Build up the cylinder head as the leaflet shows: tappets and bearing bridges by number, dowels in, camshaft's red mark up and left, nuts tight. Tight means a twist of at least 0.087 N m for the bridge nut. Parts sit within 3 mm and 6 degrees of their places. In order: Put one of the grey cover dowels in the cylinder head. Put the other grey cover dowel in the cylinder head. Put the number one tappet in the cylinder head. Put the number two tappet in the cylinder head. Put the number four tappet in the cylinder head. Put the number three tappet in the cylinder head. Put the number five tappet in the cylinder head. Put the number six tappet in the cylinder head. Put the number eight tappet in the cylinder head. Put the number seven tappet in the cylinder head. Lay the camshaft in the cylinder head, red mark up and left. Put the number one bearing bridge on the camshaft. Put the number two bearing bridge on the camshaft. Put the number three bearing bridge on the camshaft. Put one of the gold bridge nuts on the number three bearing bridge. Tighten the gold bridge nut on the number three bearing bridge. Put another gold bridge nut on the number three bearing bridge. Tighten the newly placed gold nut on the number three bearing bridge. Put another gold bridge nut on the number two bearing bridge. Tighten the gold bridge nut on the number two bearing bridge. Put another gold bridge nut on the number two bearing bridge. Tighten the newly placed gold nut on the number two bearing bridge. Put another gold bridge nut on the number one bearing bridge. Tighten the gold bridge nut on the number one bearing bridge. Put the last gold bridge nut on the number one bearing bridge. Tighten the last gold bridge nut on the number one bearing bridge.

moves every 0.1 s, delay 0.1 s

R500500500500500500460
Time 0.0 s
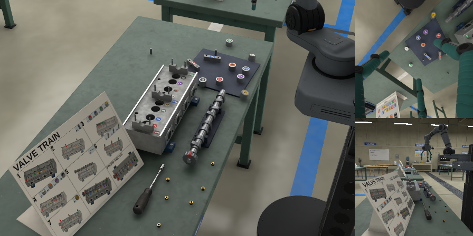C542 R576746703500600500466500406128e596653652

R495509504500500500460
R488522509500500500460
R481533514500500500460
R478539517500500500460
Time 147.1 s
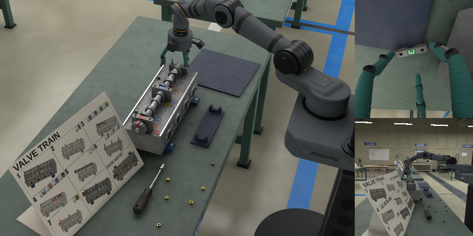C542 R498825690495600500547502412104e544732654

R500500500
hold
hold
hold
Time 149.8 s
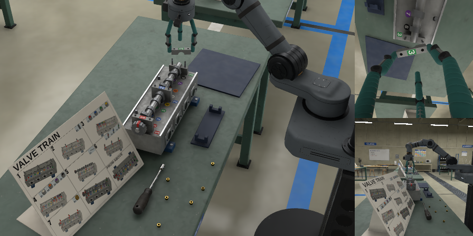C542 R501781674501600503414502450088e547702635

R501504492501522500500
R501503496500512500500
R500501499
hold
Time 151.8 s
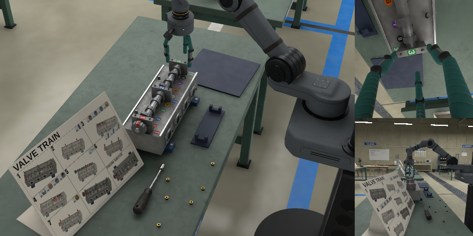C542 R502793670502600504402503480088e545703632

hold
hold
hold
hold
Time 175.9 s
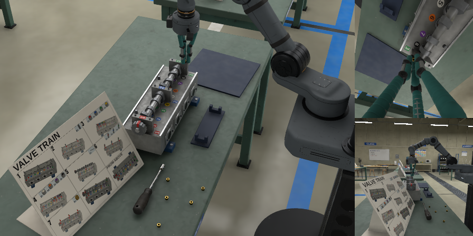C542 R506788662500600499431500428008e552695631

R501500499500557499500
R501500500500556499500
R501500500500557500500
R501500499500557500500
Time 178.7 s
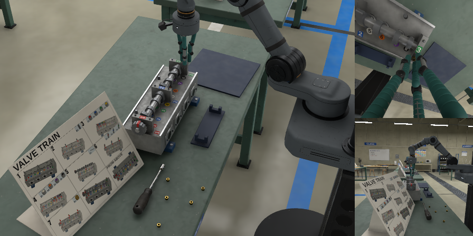C542 R506788661501600500411501545016e550695628

R500500500500444500500
R500500500499444500500
R500500500499443500500
R500500500499443500500
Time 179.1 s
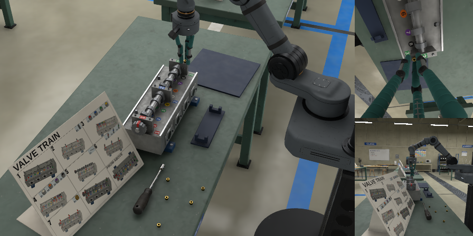C542 R506788661501600500408501461016e551695630

R500500500499444500500
R500500500500444500500
R500501500500444501500
R500500500499444500500
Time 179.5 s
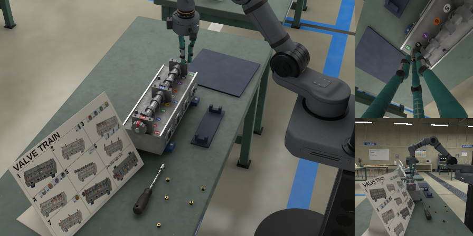C542 R506788661501600500460500408016e552695631

R501500500499443500500
R500500500500443500500
R500500500500444500500
R500500500500444500500
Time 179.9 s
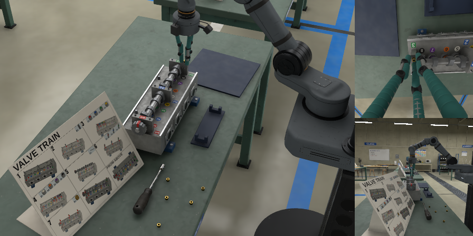C542 R506788661500600500554500416016e554696633

R500500500500444500500
R500500500500443500500
R500500500500445500500
R500500500499457500500
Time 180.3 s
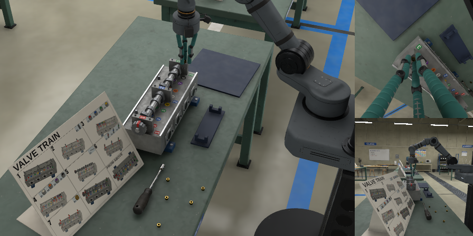C542 R506789661500600500599500486016e555696634

R500500500500471500483
R500500500500485500500
hold
hold
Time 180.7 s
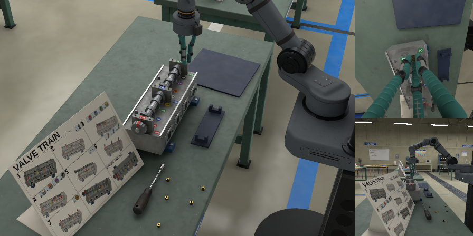C542 R506789662500600500597500524011e555697634

hold
hold
hold
hold
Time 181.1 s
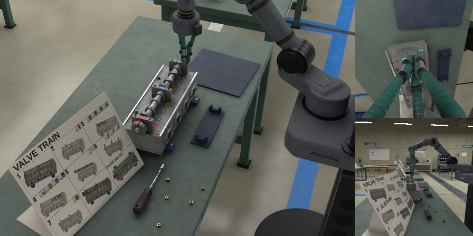C542 R506789662500600500597500524008e555697634

R501500500500502500500
R501500500500514500500
R501500500500530500500
R501500499500543499500e500501501
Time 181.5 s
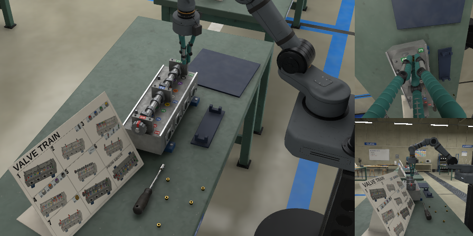C542 R506789662500600500600500509008e555697634

R501500500500552499500
R501500500500556500500
R501500500500557500500
R501500500500557500500
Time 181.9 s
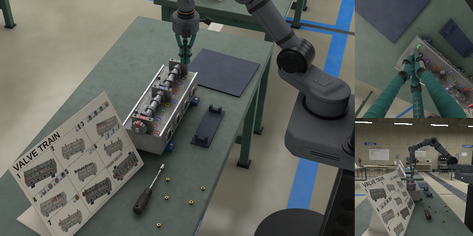C542 R506789662501600500583499444008e555697634

R501500500500557500500
R501500500500556500500
R501500500500556500500
R501500500500557500500
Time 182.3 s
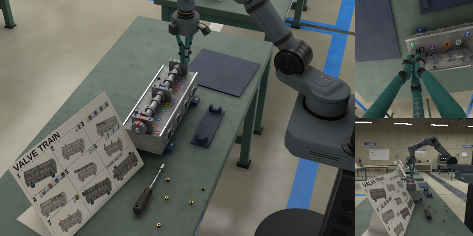C542 R506789662501600500499500400008e553696633

R501500500500557500500
R501500500500556500500
R501500500500556500500
R501500500500557500500
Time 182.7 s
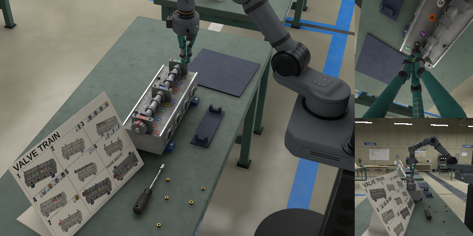C542 R506789662501600500431500428008e553695632

R501500500500557500500
R501500500500556500500
R501500500500556499500
R501500500500557499500
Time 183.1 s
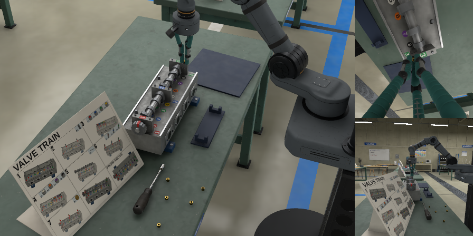C542 R506789662500600499401500517008e551695629

R501500499500557499500
R501500499501556500500
R501500500501556499500
R501500500500557499500
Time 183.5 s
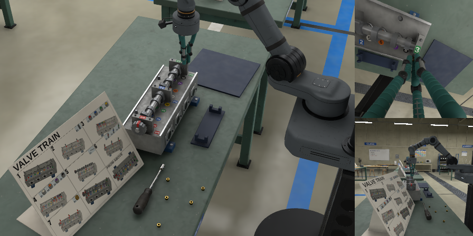C542 R506789662500600500441500580008e550695628

R501500500500555500500
R501500500500543500500
R501500500500529499500
R501500500500515499500
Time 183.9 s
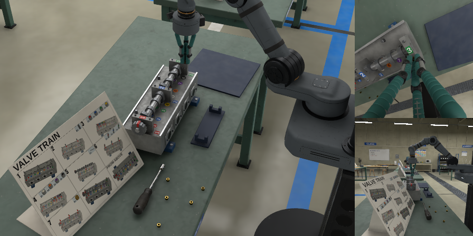C542 R506789662500600499520500598008e548696626

hold
R501500500500501500500
R501500500500500500500
R501500500500499500510
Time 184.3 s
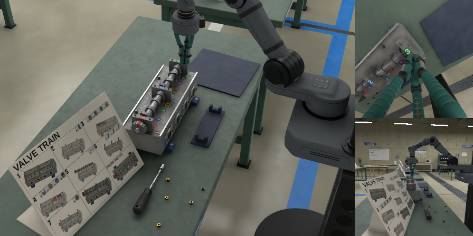C542 R506789662500600500529500596008e548696626

R501500500500499500508
hold
hold
R500500500500497500500
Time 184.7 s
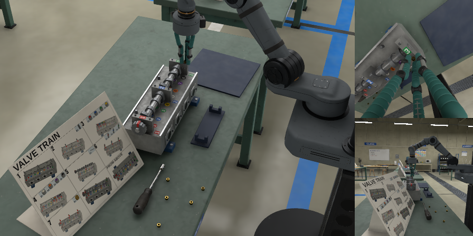C542 R506789662500600499528500596016e549696626

R500500499500485500500
R500499500500471500500
R499499500500458500500
R499500500500448500500
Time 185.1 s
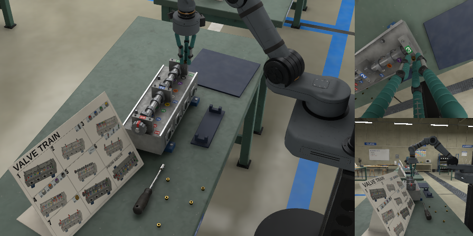C542 R506789661501600500497500600016e549696626

R500501500500444500500
R500500500500444500500
R500500500499444500500
R500500500499443500500
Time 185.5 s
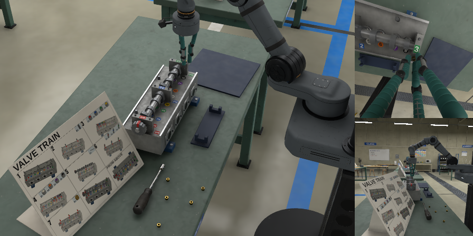C542 R506789661501600500430500572016e550695627

R500500500499443500500
R500500500499444500500
R500500500500444501500
R500500500500444501500
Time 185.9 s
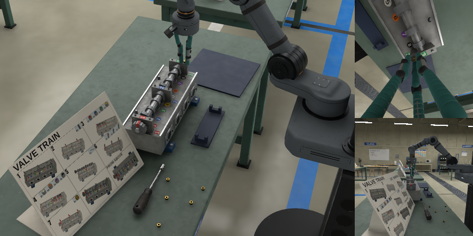C542 R506789661501600500400501493016e551695630

R501500500499444500500
R500500501499444500500
R500500501500443500500
R500500500500443500500
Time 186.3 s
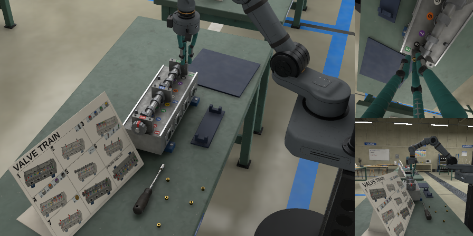C542 R506789662500600500450500413016e553695631

R500500499500444500500
R500500500500444500500
R500501500499444500500
R500500500499444500500
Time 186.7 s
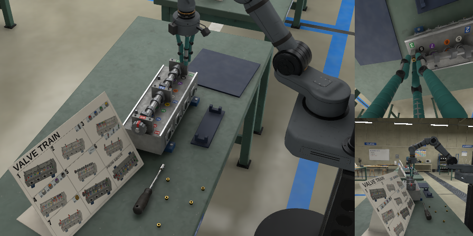C542 R506789662500600500534500406016e554696633

R500500500500443500500
R500500500500443500500
R500500500500443500500
R500500500500446500500
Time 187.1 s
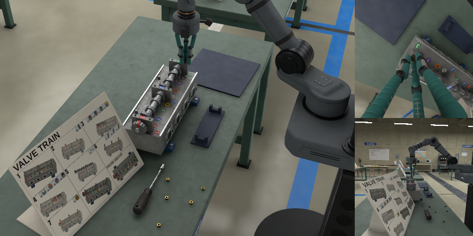C542 R506789661501600500594499465016e555696634

R500500500500457500500
R500500500500471500483
R500500500500485500500
R500500500500495500500
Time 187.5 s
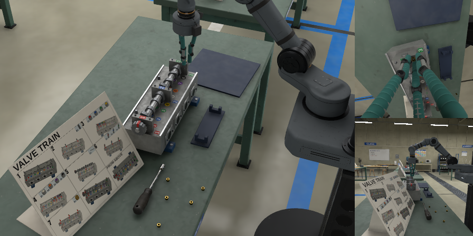C542 R506789661501600500598499522014e555697634

hold
hold
hold
hold
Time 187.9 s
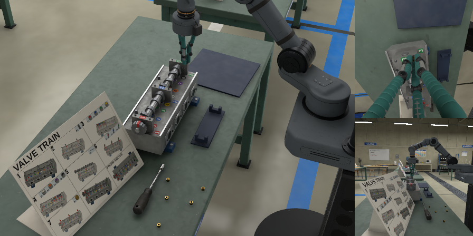C542 R506789662500600500597500524009e555697634

hold
R501500500500503500500
R501500500500515500500
R501500500500529500500
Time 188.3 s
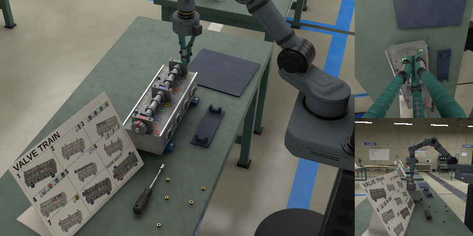C542 R506789662500600500597500523008e555697634

R501500500500542500500
R501500500500552500500e500501500
R501500500500557500500
R501500500500557500500
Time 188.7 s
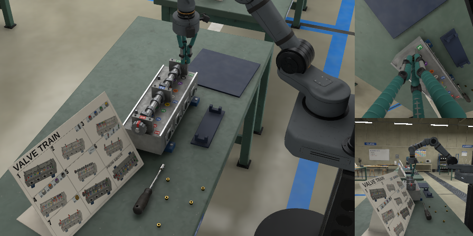C542 R506789662500600500589500453008e555697634

R501500500500556500500
R501500500500556500500
R501500500500556500500
R501500500500557500500
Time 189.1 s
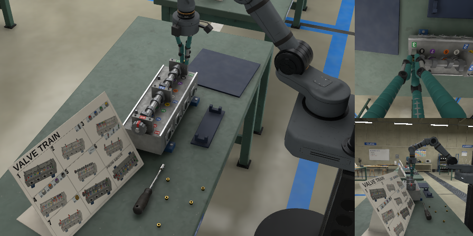C542 R506789662500600500522500402008e554696633

R501500500500556500500
R501500500500556500500
R501500500500556500500
R501500500500556500500
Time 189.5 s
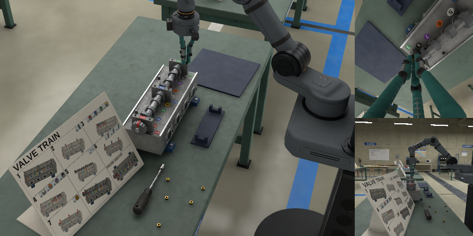C542 R506789662500600500440500420008e552696631

R501500500500556500500
R501500500500556500500
R501500500500556500500
R501500500500556500500
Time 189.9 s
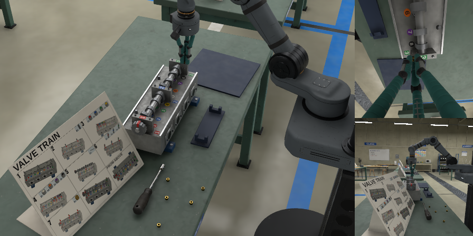C542 R506789662500600500401500483008e551695630

R501500500500556500500
R501500500500556499500
R501500500500556499500
R501499500500557500500
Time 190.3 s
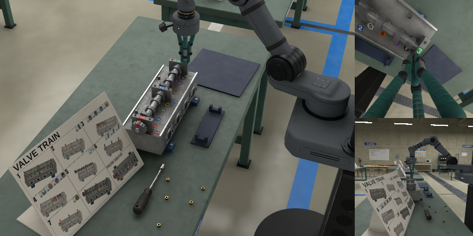C542 R506789662500600499430501571008e550696628

R502499500501557500500
R501499500501555499500
R501500500500543499500
R501500500500530500500
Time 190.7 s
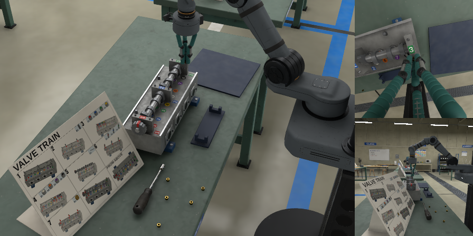C542 R506789662500600500504500600009e549696626

R501500500500517500500
hold
hold
R502500500500500499510
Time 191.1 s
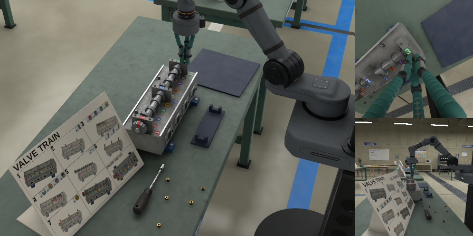C542 R506789662500600500524500597010e548696625

hold
R501500499500500500500
hold
R499497499500499500500
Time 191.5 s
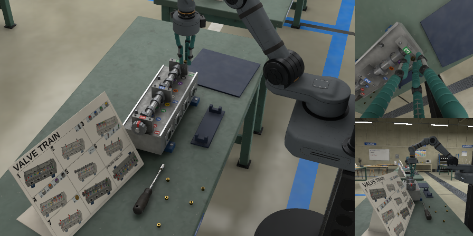C542 R507789661501600500525500597020e549696625

R498485493500495500500
R497473484500490500500
R496478468500481500500e507484481
R495489455500472500500
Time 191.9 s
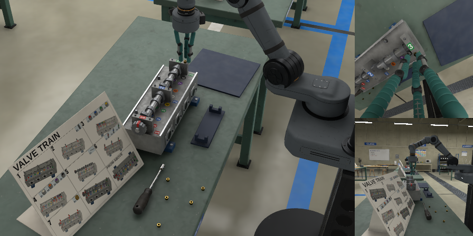C542 R506781656500600500513500599020e551691620

R494496451500469499500
R493497450499469499500
R493497450499469500500
R493498450499469500500
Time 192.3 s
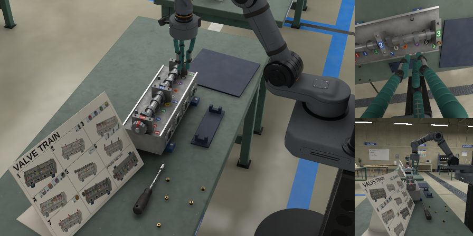C542 R503779634501600500467500594020e553686607

R493500451499469500500
R493502451500469499500
R493505450500469499500
R494509450499469500500
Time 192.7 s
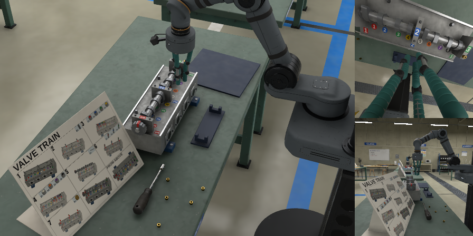C542 R501779612501600501426500568020e553684595

R494513451499470500500
R493516451499470500500
R493520451499470500500
R494524452499470500500
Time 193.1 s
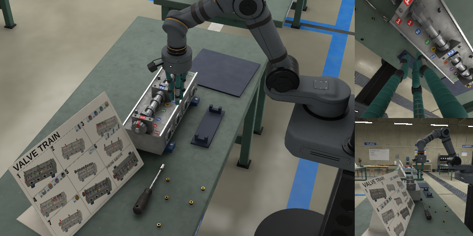C542 R498786590501600500404501527020e549685585

R494526454499471500500
R493528454499471501500
R494528455500472501500
R494528455500472501500
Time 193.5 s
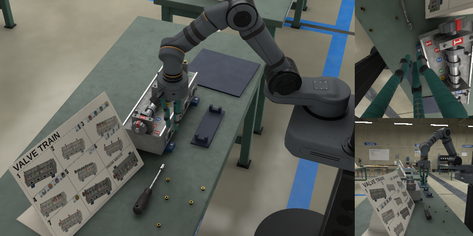C542 R496796572501600500401501487020e543688577

R494528454499472501500
R494529456499472500500
R494527462499476501500
R495525468499481501500
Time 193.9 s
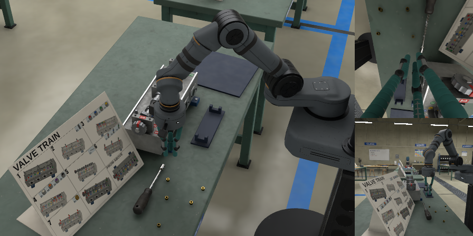C542 R495809552502600501416502446020e536696564

R497525480499487501500
R498524490499494501500
R499515497499498501500
hold
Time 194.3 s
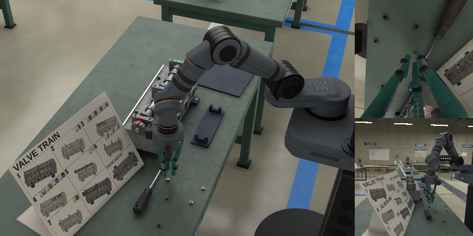C542 R493821542501600501429501429020e530704556

hold
hold
hold
hold
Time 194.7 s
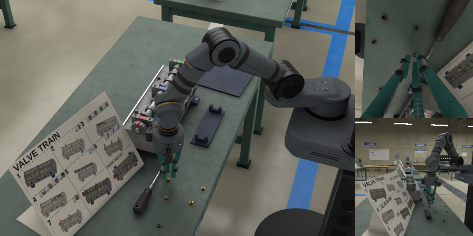C542 R493822542500600500429500429020e530704556

R499508501
R499515501
R499516500
R499511500
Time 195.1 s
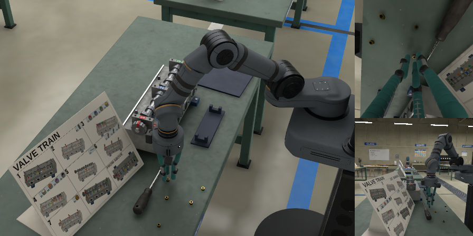C542 R493825542500600500429500429020e529706556

R500505500500500500500
hold
hold
R500500500500500500480
hold
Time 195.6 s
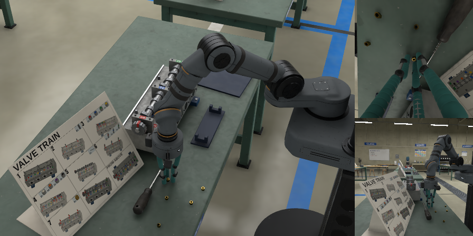C542 R493828542501600500429500429020e527708556

hold
R500501500
hold
hold
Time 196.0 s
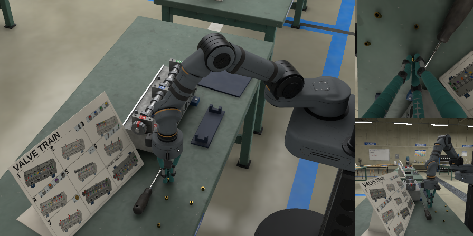C542 R493828542501600500429500429009e527708556

hold
hold
hold
hold
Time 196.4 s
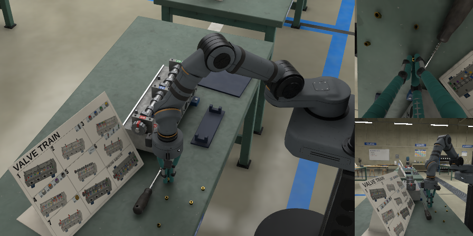C542 R493828542501600500429500429008e527708556

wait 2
R500483501
R500465503500498500500
R501457512500492500500
R501458522500486499500
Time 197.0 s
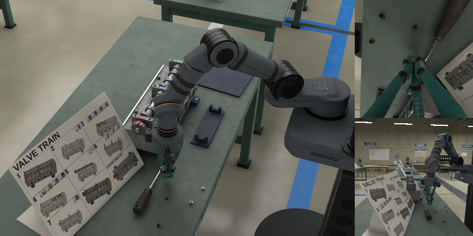C542 R493818543500600500431500427008e533700559

R501463533500481499500
R500469541500476499500
R501473545500474499500
R501474546501473499500
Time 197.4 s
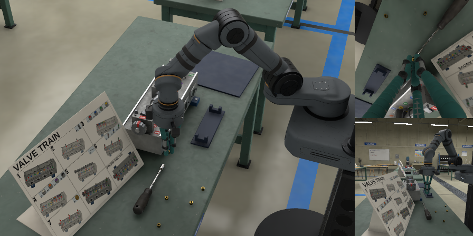C542 R493804556500600499453500412008e538694569

R501474545501473500500
R501474545500473500500
R501475545500473499500
R501477546501473499500
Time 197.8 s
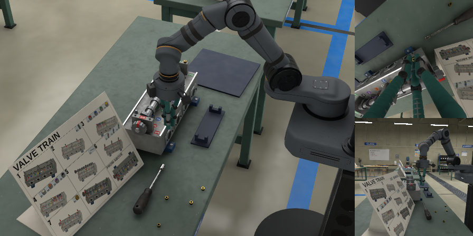C542 R493791579500600499498499400008e545688586

R501480546501472500500
R501482546500471500500
R501485547500472500500
R501489547501472500500
